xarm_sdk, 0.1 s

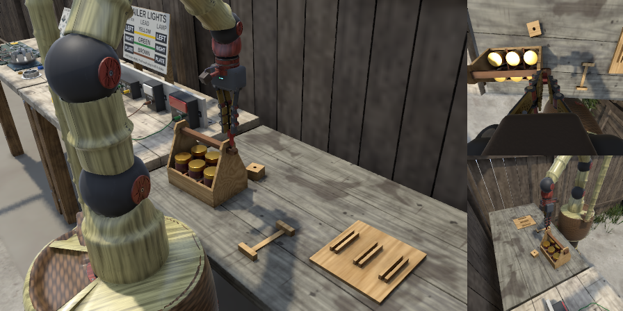R 386 330 255, 0 0 -100, 41 -91 0, 10. Camera 14 -702 767, 30 82 -49, 93 -37 -5
arm.set_servo_cartesian([385.6, 329.7, 254.7, -179.7, 0.0, 24.4])
arm.set_gripper_position(64)

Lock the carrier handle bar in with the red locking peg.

arm.set_servo_cartesian([382.9, 331.7, 250.5, -179.8, 0.0, 24.5])
arm.set_gripper_position(0)
